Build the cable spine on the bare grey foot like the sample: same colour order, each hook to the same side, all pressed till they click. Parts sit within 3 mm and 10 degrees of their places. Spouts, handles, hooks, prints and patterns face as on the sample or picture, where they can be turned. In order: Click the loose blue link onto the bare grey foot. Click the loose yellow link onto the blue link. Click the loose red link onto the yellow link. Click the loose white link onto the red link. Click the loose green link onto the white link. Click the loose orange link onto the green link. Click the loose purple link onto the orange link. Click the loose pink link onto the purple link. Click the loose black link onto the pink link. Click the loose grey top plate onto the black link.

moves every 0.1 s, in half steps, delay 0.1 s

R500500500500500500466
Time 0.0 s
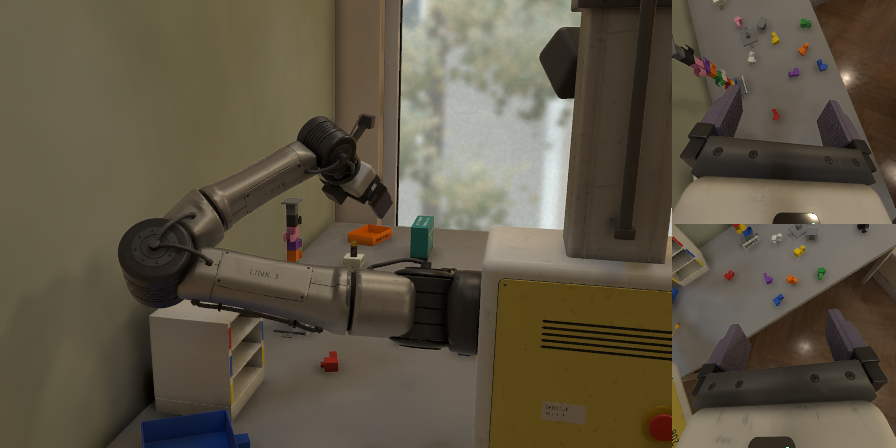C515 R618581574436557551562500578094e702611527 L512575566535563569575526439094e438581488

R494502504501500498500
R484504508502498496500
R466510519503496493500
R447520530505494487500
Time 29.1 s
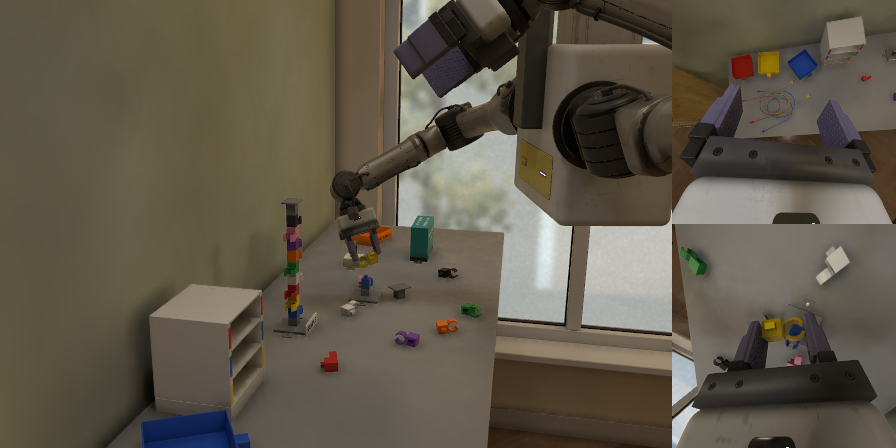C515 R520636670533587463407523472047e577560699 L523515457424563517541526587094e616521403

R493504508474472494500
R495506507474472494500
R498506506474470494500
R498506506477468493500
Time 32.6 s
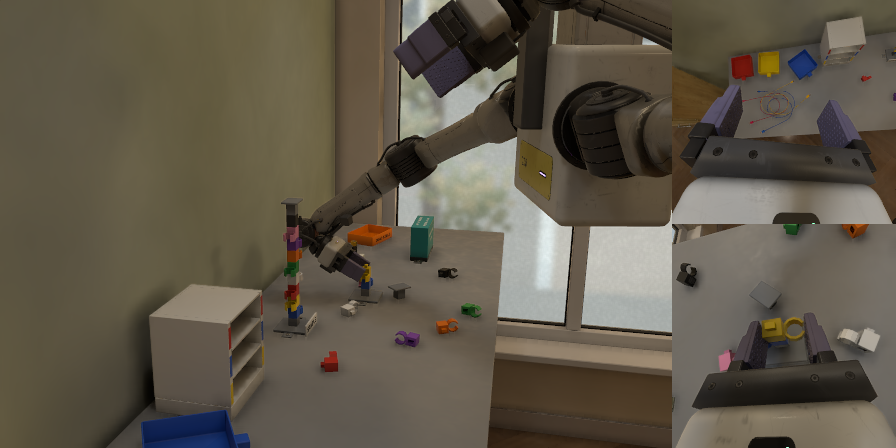C515 R519647676584550478475499403047e547577678 L523515457424563517541526587094e616521403

R509528488
R504514495499498502500
R500500500499500497500
R500496500499500497500
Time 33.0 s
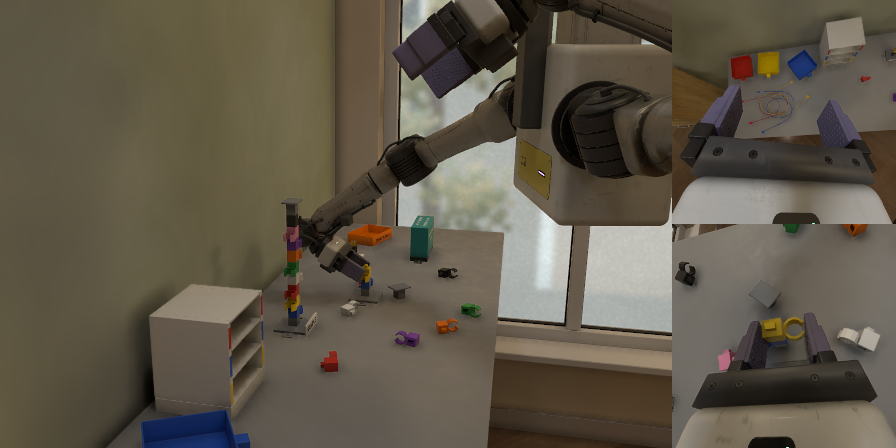C515 R518647676584550478475500403047e546577678 L523515457424563517541526587094e616521403

hold
hold
R500496500501500498513
hold
hold
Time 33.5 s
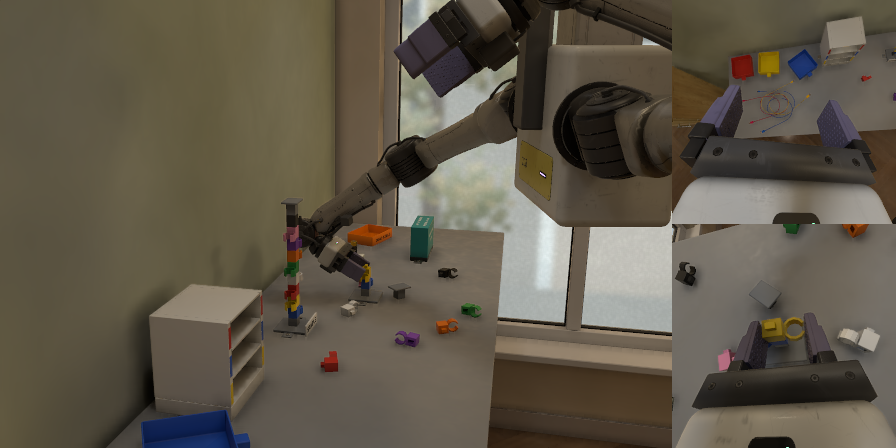C515 R519647676583551478475499403047e546577678 L523515457424563517541526587094e616521403

hold
hold
hold
R500500500
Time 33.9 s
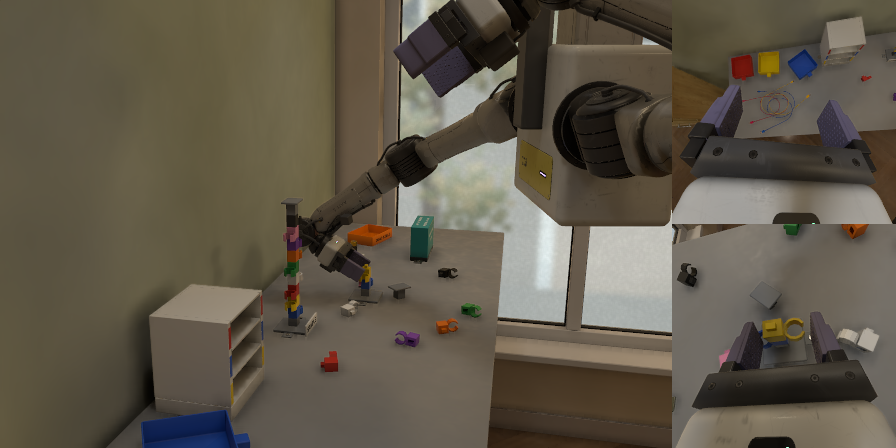C515 R518646676584550478475500403060e546576678 L523515457424563517541526587094e616521403

R497494501
R493486501499500502500
R491472501500498506500
R491464496500498511500
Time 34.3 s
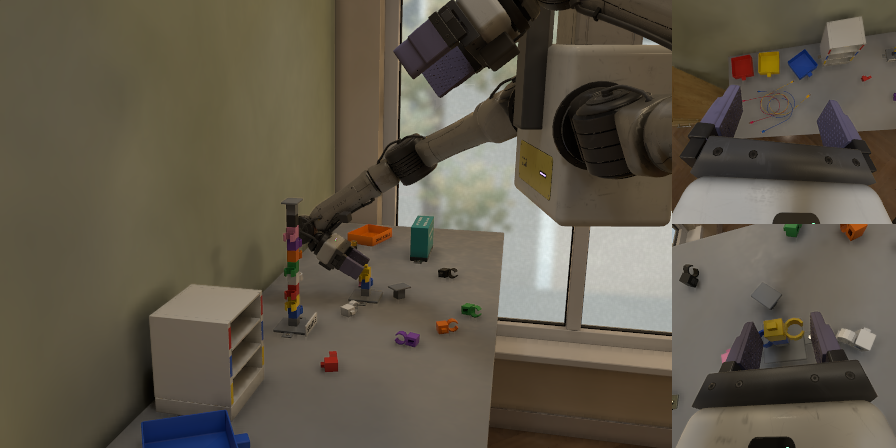C515 R517643676583551478475499403060e547574679 L523515457424563517541526587094e616521403

R498466484500498517500
R507472466497496523500
R518482445497496529500
R521492426497496533500
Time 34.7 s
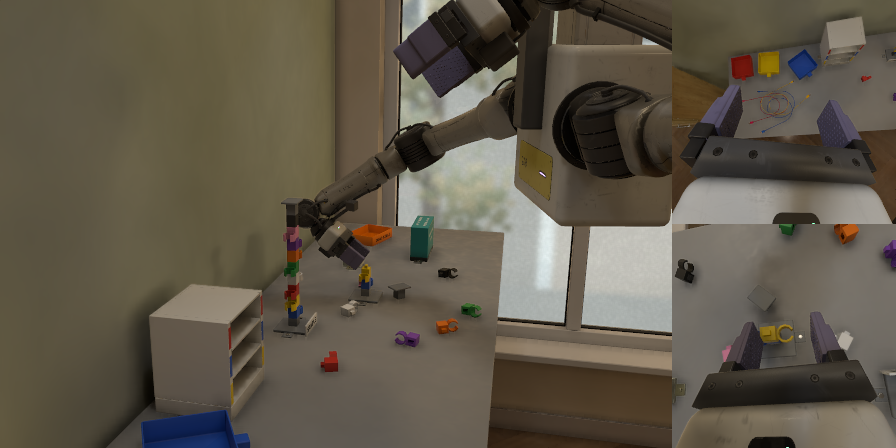C515 R518637669574564480479494402060e555568688 L523515457424563517541526587094e616521403

R518498412497496535500
R513498404498496538500
R507500397498496538500
R502500393498496538500
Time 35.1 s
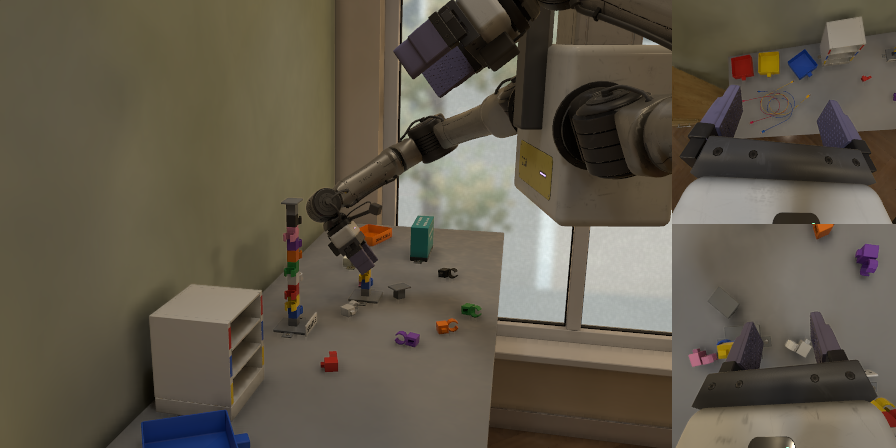C515 R521637649555582482485488402060e562565692 L523515457424563517541526587094e616521403

R495502390498496536500
R490502390499498534500
R486504389501498535500e470518477
R483504392502496533500
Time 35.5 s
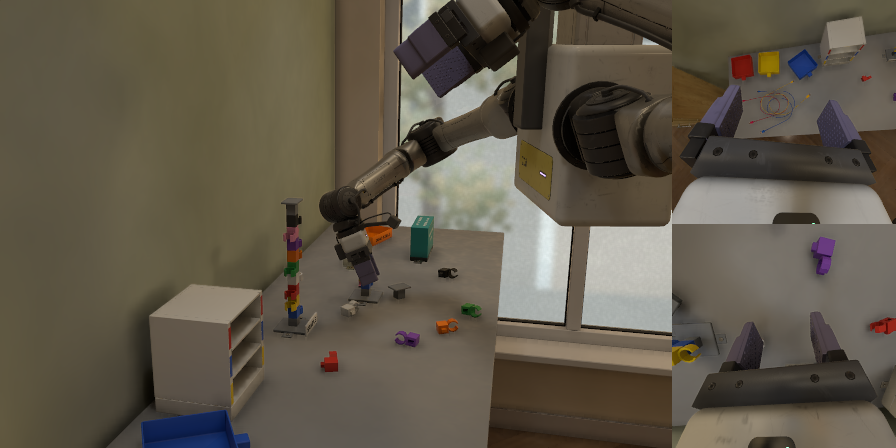C515 R520637626532593483490486401060e558568690 L523515457424563517541526587094e616521403

R479506392506494528500
R476508393513492522500
R473510396516492509500
R471512400519492495500
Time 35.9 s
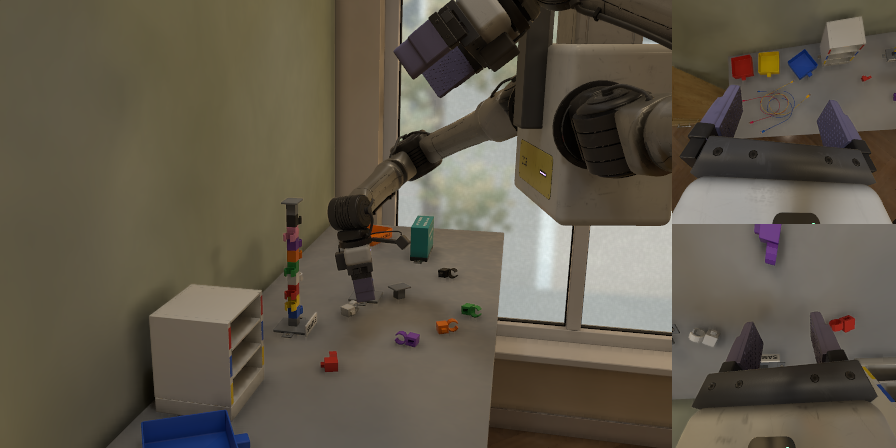C515 R515639603518598492498493400060e545576677 L523515457424563517541526587094e616520403

R467516405519490484500
R458520410514490480500
R451528424513492479500
R444536441511494478500
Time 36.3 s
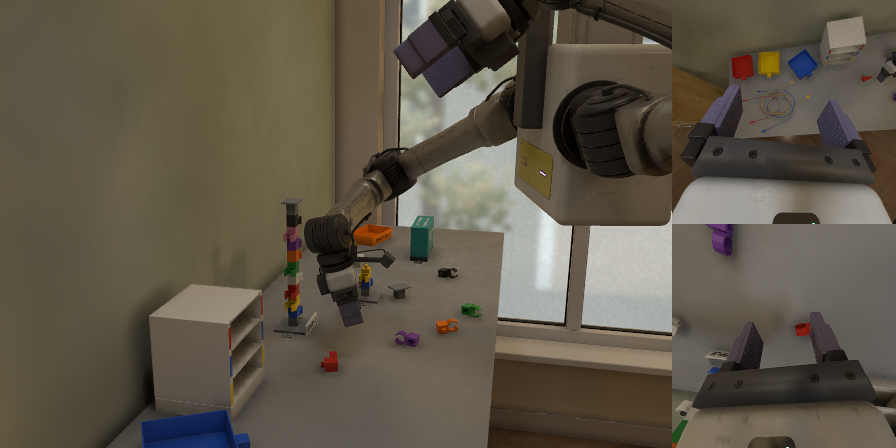C515 R506643585531595506504505400060e529583653 L523515457424563517541526587094e616520403

R446536463507496481500
R455532484505496487500
R471520497505496493500
R486510503
